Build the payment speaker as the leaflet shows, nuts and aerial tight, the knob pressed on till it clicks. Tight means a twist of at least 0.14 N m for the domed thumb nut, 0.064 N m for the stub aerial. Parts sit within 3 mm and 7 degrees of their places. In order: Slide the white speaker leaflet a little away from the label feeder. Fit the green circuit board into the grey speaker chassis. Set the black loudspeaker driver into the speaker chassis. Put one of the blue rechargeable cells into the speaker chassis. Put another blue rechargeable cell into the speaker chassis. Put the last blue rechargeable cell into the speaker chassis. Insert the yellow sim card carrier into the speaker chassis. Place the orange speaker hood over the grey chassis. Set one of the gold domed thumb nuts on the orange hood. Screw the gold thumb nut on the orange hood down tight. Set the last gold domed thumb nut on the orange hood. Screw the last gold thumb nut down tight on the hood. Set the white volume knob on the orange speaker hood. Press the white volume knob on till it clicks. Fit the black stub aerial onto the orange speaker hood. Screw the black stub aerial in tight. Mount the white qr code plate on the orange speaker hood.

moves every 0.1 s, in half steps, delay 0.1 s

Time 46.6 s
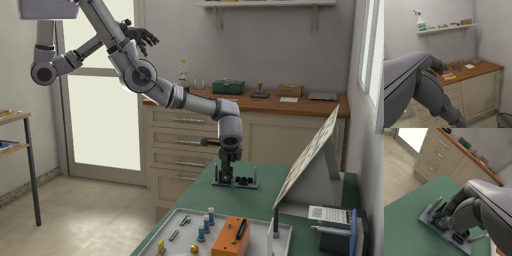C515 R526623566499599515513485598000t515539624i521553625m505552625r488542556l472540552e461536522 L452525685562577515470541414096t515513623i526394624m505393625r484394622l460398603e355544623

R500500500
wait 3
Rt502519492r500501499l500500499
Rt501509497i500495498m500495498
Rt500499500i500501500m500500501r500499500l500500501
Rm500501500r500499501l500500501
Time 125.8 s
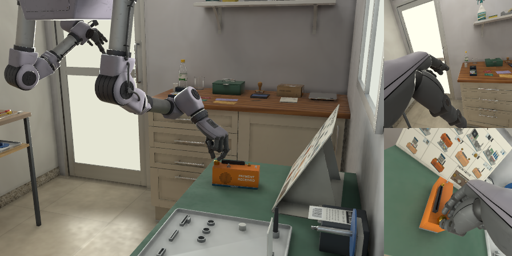C515 R520612573500600499595500469011t515534625i522560625m505559626r489540566l473537560e442544523 L397525698545577545519541411096t515513623i526394624m505393625r484394622l460398603e346544596

R499500499500408500500t500502500
R499500499501402501500
R499500499503400500500
R500498497503398500500
R500498497503396500500
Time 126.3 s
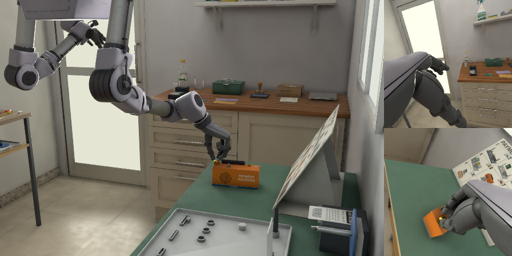C515 R519613573500600499583501555008t515536625i521559625m505558625r489540566l473538560e448538502 L397525698545577545519541411096t515513623i526394624m505393625r484394622l460398603e346544596

R501498499503396500500
R501498499501398501500
R501498499501394501500
R503498500501394501500
R503498500501394501500
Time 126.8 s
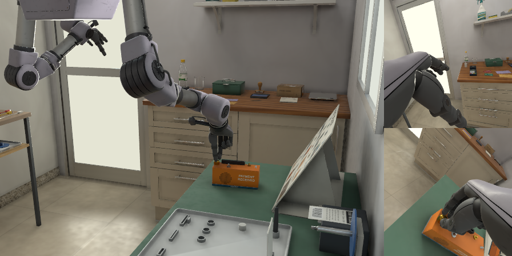C515 R519613572501600499500501600008t515536625i521559625m505558625r489540566l473538560e474531492 L397525698545577545519541411096t515513623i526394624m505393625r484394622l460398603e346544596

R501498501500396503500
R501496501500398503500
R503496500501404504500
R503498500500408503500
R501500501500410503500
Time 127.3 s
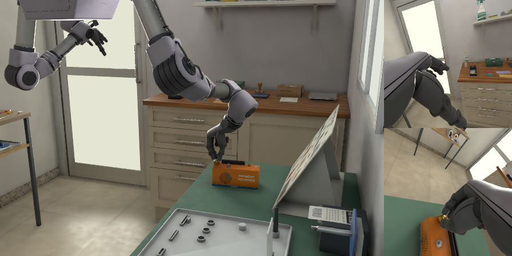C515 R520612572501600500420501560008t515536625i521559625m505558625r489540566l473538560e489534507 L397525698545577545519541411096t515513623i526394624m505393625r484394622l460398603e346544596

R500500503499416501500
R501502501499422501500
R500506500499440501500
R497512500499468501500
R497514497497506500500
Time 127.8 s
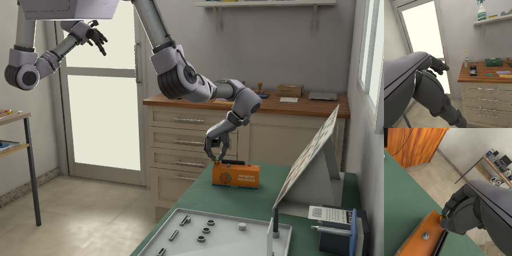C515 R520614572500600501400500505008t515536625i521559625m505558625r489540566l473538560e488539525 L397525698545577545519541411096t515513623i526394624m505393625r484394622l460398603e346544596

R497508497497542500500
R499508496497566500500m500501501
R499508496499578501500
R499508496500588500500
R499508496500592500500m500501502
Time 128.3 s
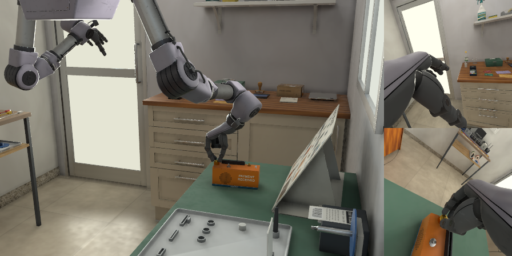C515 R520614572500600500420500560008t515535625i521559625m505558624r489540566l473538560e489535509 L397525698545577545519541411096t515513623i526394624m505393625r484394622l460398603e345544596

R497508497500598500500
R497508497499602501500t500500499m500501502
R496508496499604501500m500502502
R496508496500606500500
R496508496500606500500
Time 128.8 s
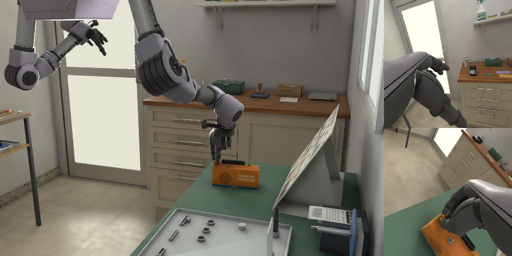C515 R520614573500600500502500600009t515535624i521559625m505558624r489540566l473538560e474531492 L397525698545577545519541411096t515513623i526394624m505393625r484394622l460398603e346544596

R496508498500600500500t500503499i500498499m500500501
R496508498500600500500t501510497i500495498m500496499r500501498l500500498
R496508498499600501500t501513496i499493498m500495498r500500497
R494508500499600501500t501509498i500496499m500496499r500500497l500500497
R494508500499600501500t500504499i500498500m500498499r500500497
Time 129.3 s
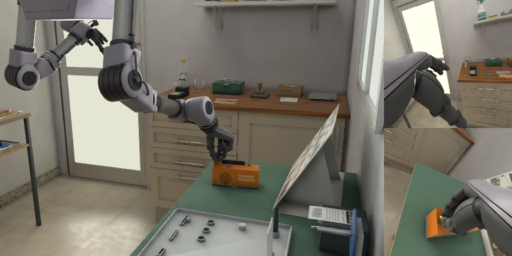C515 R520614573500600500581500559002t515540623i521556624m505557624r489540563l473538557e449538502 L397525698545577545519541411096t515513623i526394624m505393625r484394622l460398603e346544596

R496508501500602500500t501501500i500499500l500500498
R496508501500600500500r500501498l500501498
R496508501500600500500
R497508500499592501500r500501499
R497508500499590501500m500498500r500501498l500501499
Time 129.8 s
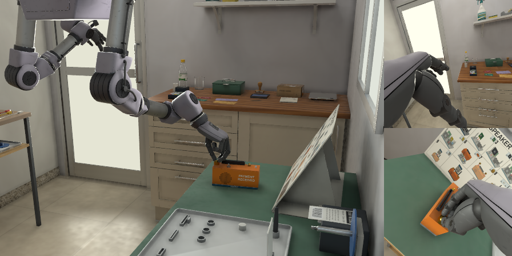C515 R520614573500600500596500472002t515539623i521556625m505557624r488541560l473539555e443543522 L397525698545577545519541411096t515513623i526394624m505393625r484394622l460398603e346544596

R499508501499582501500l500501498
R499508501500572500500t501500500i500501500m500499500
R497508503500546500500
R496508501500520500500t501499500l500500501
Rt501500500r500499501l500499501
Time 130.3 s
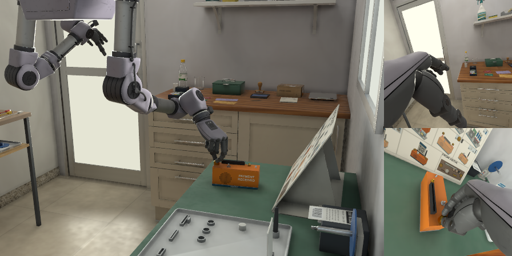C515 R520614573501600500570499428003t515539623i521556625m505557624r488542559l472539553e447546533 L397525698545577545519541411096t515513623i526394624m505393625r484394622l460398603e346544596

Rt501503499i500498499m500498499r500499500
R497506503t501505499i500497499m500497499r500500499l500500499
R499498501t501503499i500499499m500498499r500500501l500500501
R500490503501496501500t500498501i500502501m500500501r500499504l500499503
R501488501500472500500t500494502i500505502m500503501r500498507l500498506
R501494501500444500500t499493502i500505501r500499506l500499505
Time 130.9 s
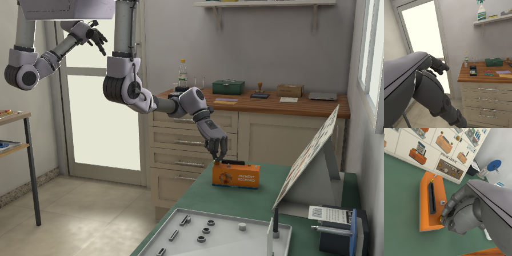C515 R520613573500600500572500431003t515539623i521557625m505557625r489540561l473538556e446545532 L397525698545577545519541411096t515513623i526394624m505393625r484394622l460398603e346544596

R499500499500428500500
R499500499500420500500t500499500i500499500m500499500
R499500499503414500500t500501500
R499500499503408500500
R499500499501402499500
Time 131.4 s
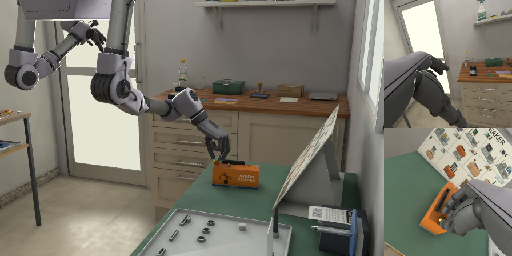C515 R520613573499600500600501496009t515535624i521559625m505559625r489540566l473538560e442542514 L397525698545577545519541411096t515513623i526394624m505393625r484394622l460398603e346544596

R499500499501396499500
R500498497501396501500
R502498496501396501500
R501498499503398500500
R501498499503400500500
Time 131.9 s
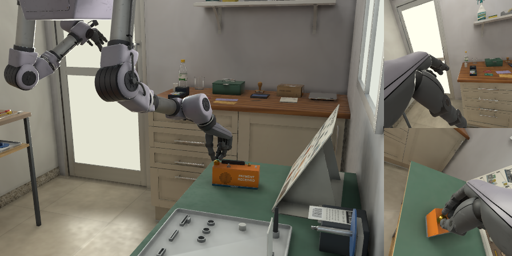C515 R519613572500600499561501579009t515535624i521559625m505559625r489540566l473538560e457535495 L397525698545577545519541411096t515513623i526394624m505393625r484394622l460398603e346544596

R501498499501396501500
R503498500500394503500
R501498501500394503500
R501498501501394504500
R503496500501398504500
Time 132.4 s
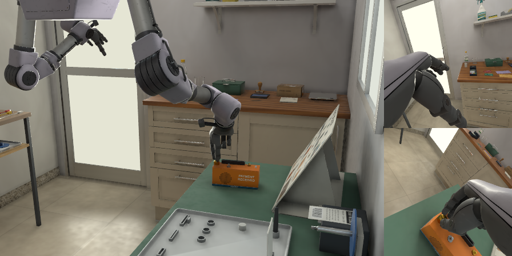C515 R520613572502600499468501595008t515535624i521559625m505559625r489540566l473538560e484530496 L397525698545577545519541411096t515513623i526394624m505393625r484394622l460398603e346544596

R503496500500402503500
R501498501500408503500
R500498503500412503500
R501500501499416501500
R500502500499422501500
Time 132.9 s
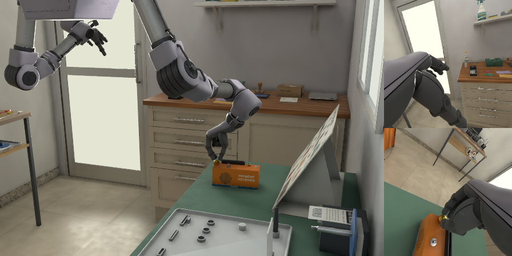C515 R520613572501600501407500537008t515535624i521559625m505559625r489540566l473538560e489537517 L397525698545577545519541411096t515513623i526394624m505393625r484394622l460398603e346544596

R500508500499444501500
R499514501
R499512499497514500500
R499508496497548500500
R499508496497570500500
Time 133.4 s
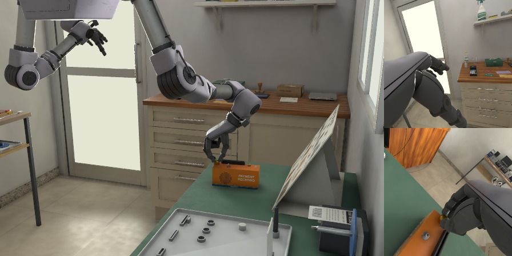C515 R520614572500600501401500515009t515535624i521559625m505558624r489540566l473538560e489538521 L397525698545577545519541411096t515513623i526394624m505393625r484394622l460398603e346544596

R499506496500580500500m500501502
R499508496500586500500
R499508496499592501500
R499508496499598501500
R496508496500604500500m500501503
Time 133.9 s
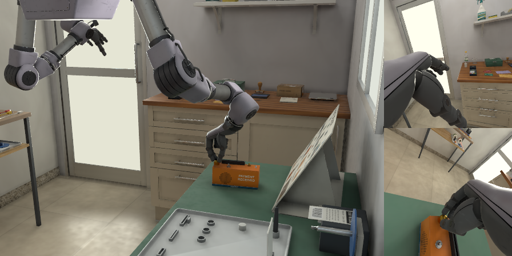C515 R520614573500600500441500580009t515535624i521559625m505558624r489540566l473538560e485532500 L397525698545577545519541411096t515513623i526394624m505393625r484394622l460398603e345544596

R496508496499606499500m500502503
R496508496499610501500t501502500
R496510496500606500500
R494510497500602500500
R493508498499600501500m500504503
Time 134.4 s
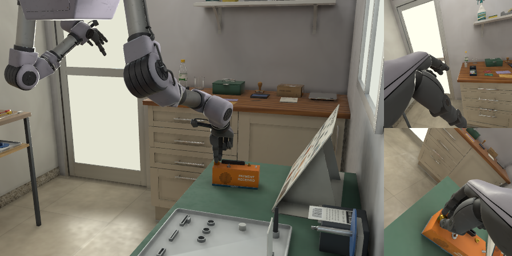C515 R520614573501600500533500594008t516535625i521559625m505557625r489540566l473538560e462534494 L397525698545577545519541411096t515513623i526394624m505393625r484394622l460398603e346544596

R494510500499598501500
R494510500500598500500t500501499
R494510500500600500500m500505502
R496510501499602501500t499501499
R497510500500602503500
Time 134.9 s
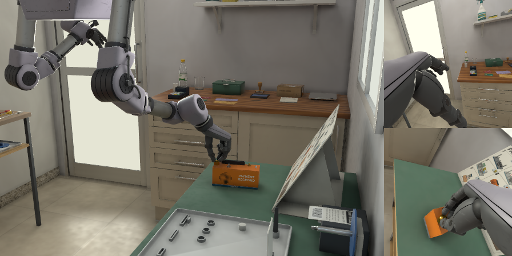C515 R520614573500600500595500532008t515536624i521559625m505557625r489540566l473538560e444541510 L397525698545577545519541411096t515513623i526394624m505393625r484394622l460398603e346544596

R497510500500598500500
R497508500500592500500
R497508500500588500500m500505503
R499508499499580501500t501500501
R497508500499572501500
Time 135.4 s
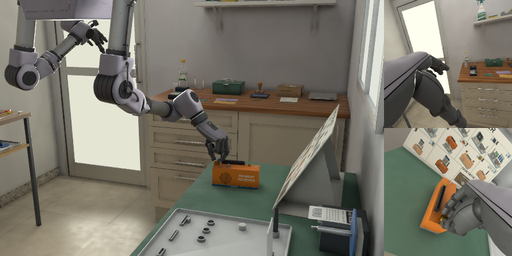C515 R520614573501600500586499449008t514536624i521559625m505558625r489540566l473538560e445545529 L397525698545577545519541411096t515513623i526394624m505393625r484394622l460398603e346544596

R496508498501546501500
R496508498
hold
R496508498499502501500m500504503
hold
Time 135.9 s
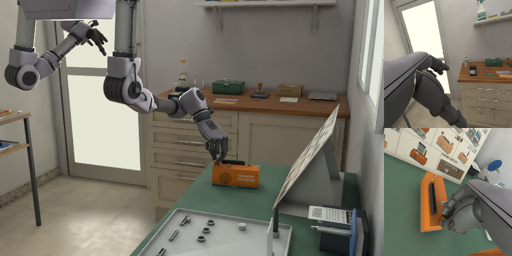C515 R520614573500600500570500429009t515535625i521559625m505559625r489540566l473538560e448546534 L397525698545577545519541411096t515513623i526394624m505393625r484394622l460398603e346544596

hold
R496500498t500500499i500501500m500505502
R497492500501496501500t500498499i500502500m500507502
R500492500501470501500m500505501
R503494500501442499500t500498500m500499499
